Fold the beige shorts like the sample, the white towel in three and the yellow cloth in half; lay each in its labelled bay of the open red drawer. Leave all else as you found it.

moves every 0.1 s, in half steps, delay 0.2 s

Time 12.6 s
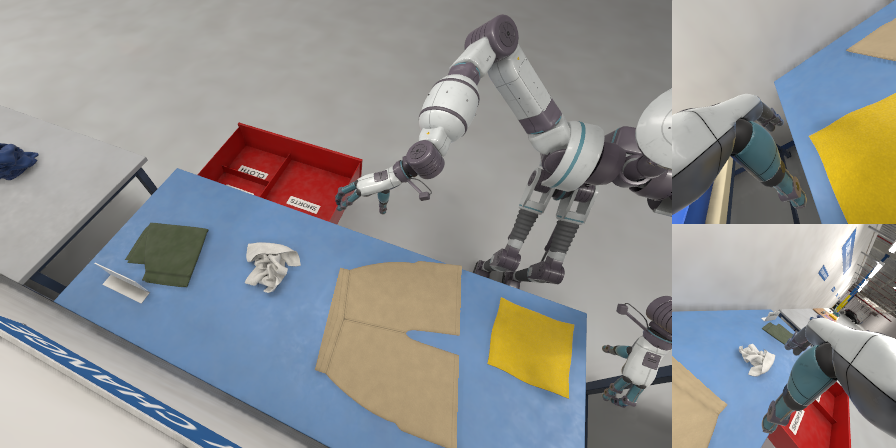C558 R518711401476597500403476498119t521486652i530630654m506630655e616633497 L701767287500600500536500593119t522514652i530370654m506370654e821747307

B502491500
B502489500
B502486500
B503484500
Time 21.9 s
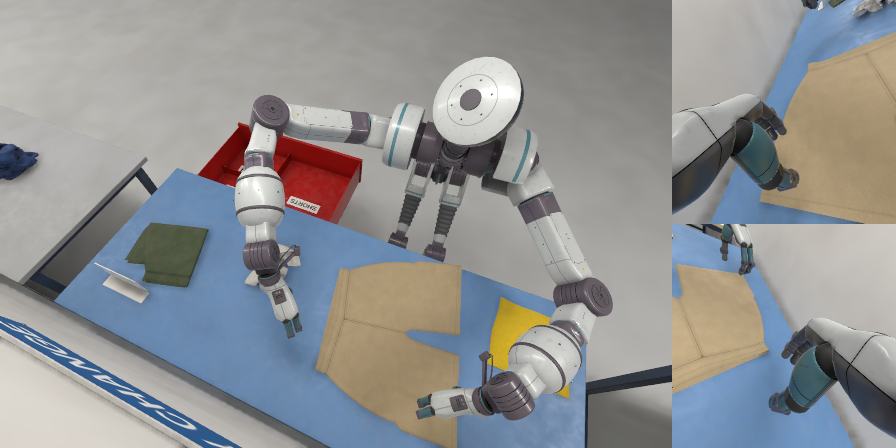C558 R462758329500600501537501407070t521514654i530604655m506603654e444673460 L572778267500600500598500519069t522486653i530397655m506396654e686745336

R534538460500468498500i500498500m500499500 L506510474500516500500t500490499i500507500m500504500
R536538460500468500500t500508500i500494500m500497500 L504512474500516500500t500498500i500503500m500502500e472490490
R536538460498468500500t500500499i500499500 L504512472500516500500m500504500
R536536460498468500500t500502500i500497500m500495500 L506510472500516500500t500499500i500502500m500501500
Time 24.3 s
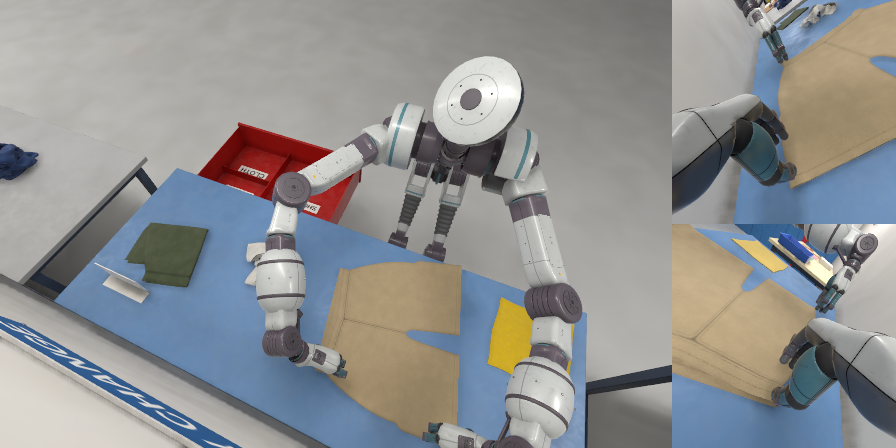C558 R489788298500600500594500466046t522525653i530591654m506592654e462705410 L576788247500600500597500477046t522475653i530409654m506408654e659740330

R508522496 L502520498
R506514498500502500500 L500514500
hold
hold
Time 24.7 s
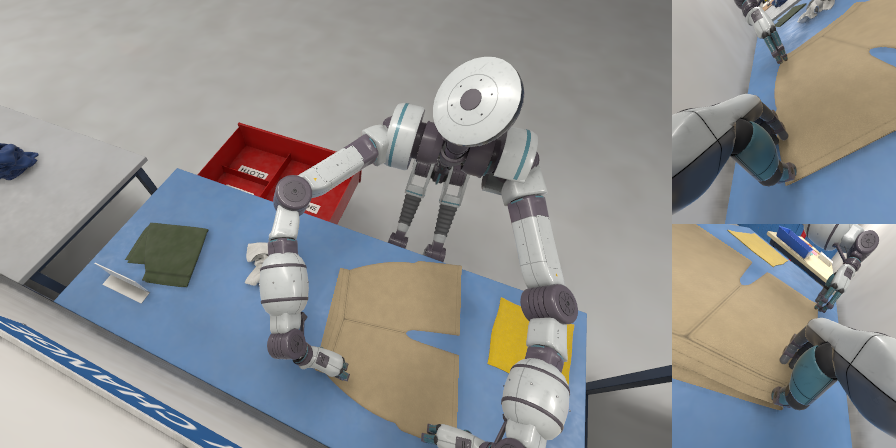C558 R491794297499600500593501464046t522525653i530591654m506592654e462707409 L577794246500600500597500476046t522475653i530409654m506408654e658742331

hold
L500502500
R500504500 L500504500
R500506500 L500506500
R500508500 L500506500
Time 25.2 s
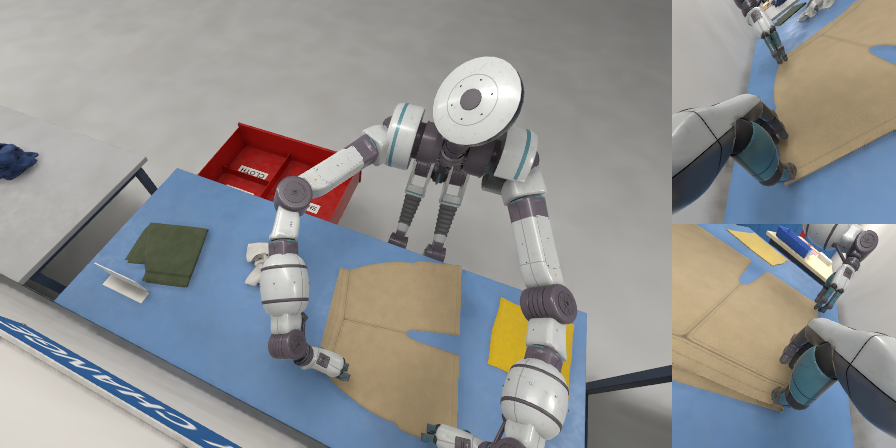C558 R491794297500600500593500464046t522525653i530591654m506592654e462707409 L577794246500600500597500476046t522475653i530409654m506408654e657742331

R500508500 L500508500
R500508500 L500508500
R500508500 L500508500
R500506500 L500506500
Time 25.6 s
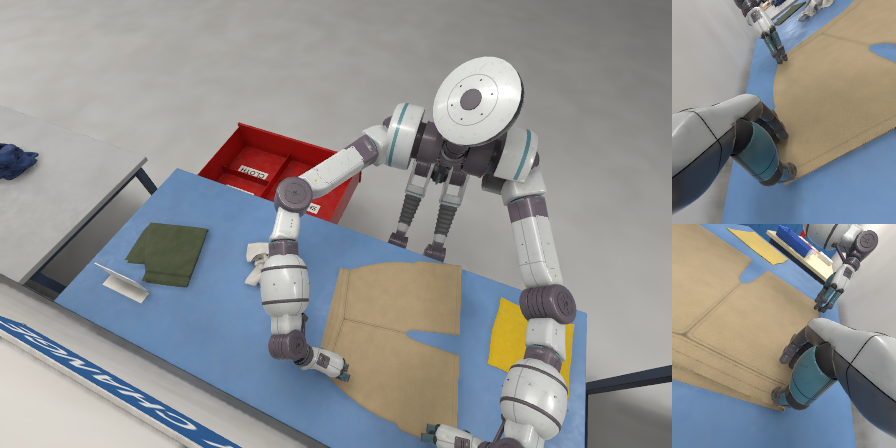C558 R491796297500600500593500464046t522525653i530591654m506592654e463708408 L577796246500600500597500476046t522475653i530409654m506408654e657743331

R500506500 L500508500
R500506500 L500508500
R500508500
R500510500
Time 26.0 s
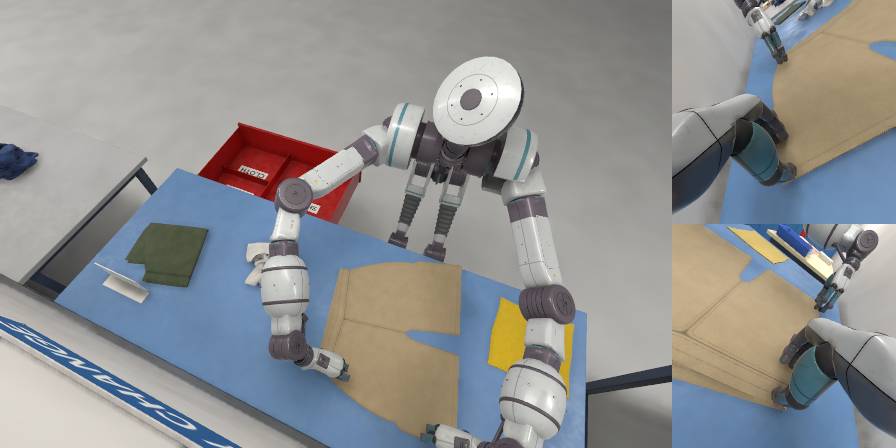C558 R491797297500600500593500464046t522525653i530591654m506592654e463709408 L577797246500600500597500476046t522475653i530409654m506408654e657743331

Lt499500500
L500508500i501499501
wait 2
Rm499499501
Ri501501501
Rt500501500
Rt500503500i500498500m500498500 L500510498t500498500i500501500m499503501
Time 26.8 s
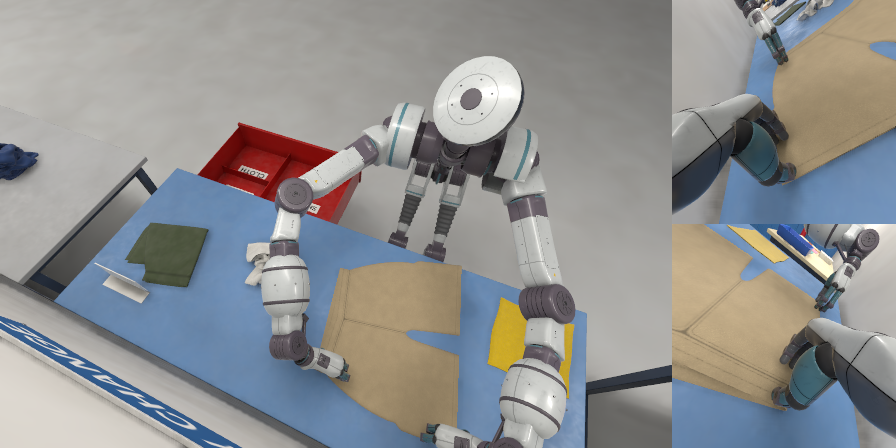C558 R491797297499600500593500464046t521524653i530591655m506591655e463709408 L577796246500600500597500476046t521475653i530409655m506408654e657744331

R502510498t501507499i500496499m500497499 L498510500t501495499i500504499m500501500
R504508498t501516497i500491498m500494498 L496510500t501486498i500510498m500503499
R504508498t502524495i500486497m500491498 L496510500t502477495i500516497m500506498
R504508498t502524494i500485497m501491498 Lt502476494i499517496m500507498
Rt502518495i500486497m501492499 L498508498t502481494i499515496m500508498
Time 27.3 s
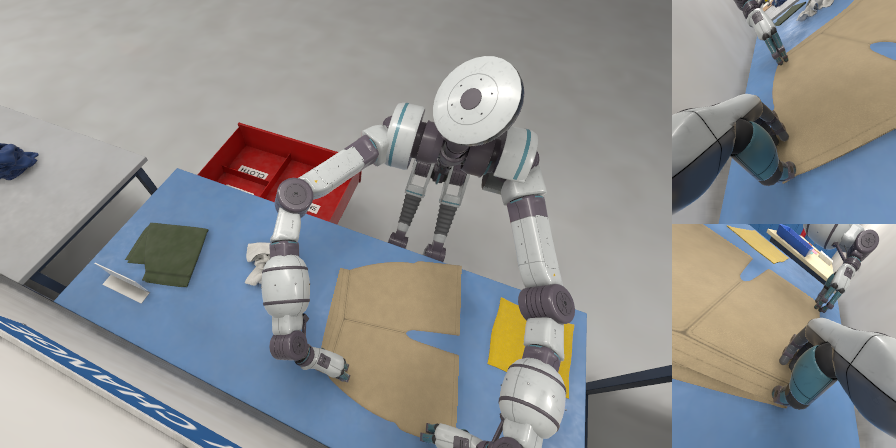C558 R492797297500600500593500464038t522530653i530587654m506588654e463709408 L576797247500600500597500476039t522470653i530412654m506411654e657744331

R502506498t501511497i500488497m500493499 L498506498t501488497i500511497m500507499
Rt500505499 L496506500t500495499i500507499
R502506500t500505499i499490498m500495499 L496506500t500494499i500508499m500505500
R502508500t500503500 L496508500m500504500
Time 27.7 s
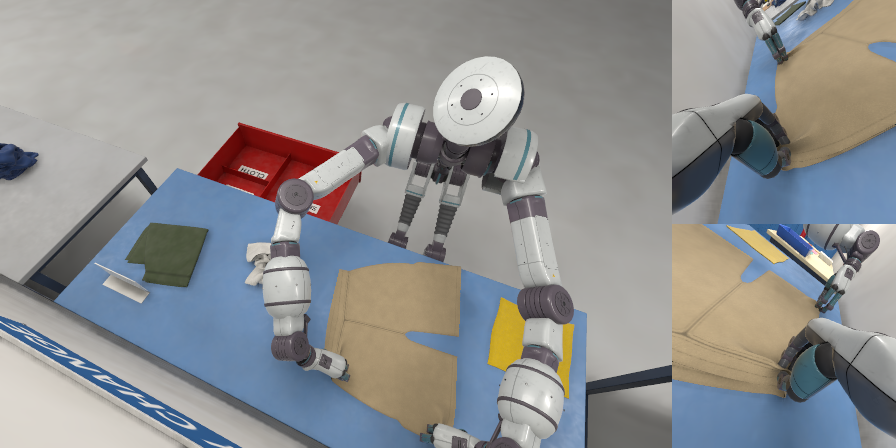C558 R493798296500600500593500464005t524553647i530577652m506579652e463709408 L575797247500600500597500476004t524448647i529427651m506419652e656744331

Rt501507498i499490497m500495499 Lt500492498i500509498m500505500
R500508498t501506499i500491498 L498510498t500493498
R502508498t501510497i500489497m500494499 L496510498t500490497i500511497m500504499
R502510498 L494510500t500491497
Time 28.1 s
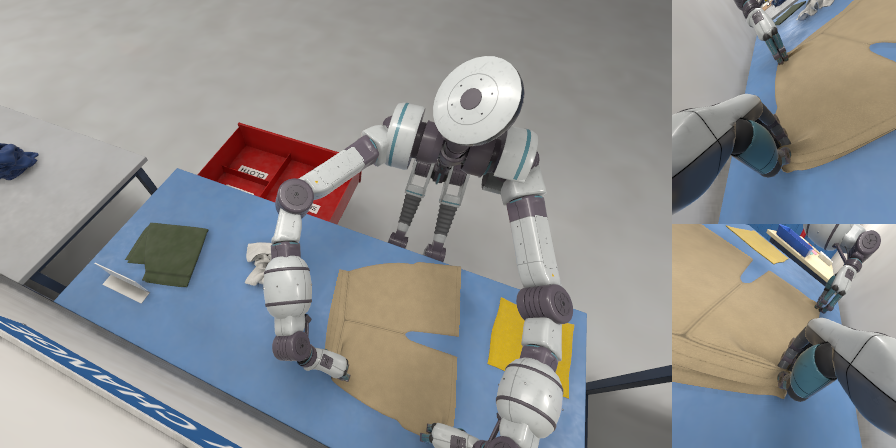C558 R494798297500600500593500464001t523553648i529574652m506575652e463709407 L575797247500600500597500476001t524448648i530429652m506424652e655744331

R502510498t502512496i500488496m500494499 Lt500488496i499512496m500504499
R504510498t502513496i500488496 L496510500t500487495i499513495
R504510498i500487495m500494498 L494510498t501486495m500503500
R504508498t502514495m501494498 L494510498t501486495m500503499
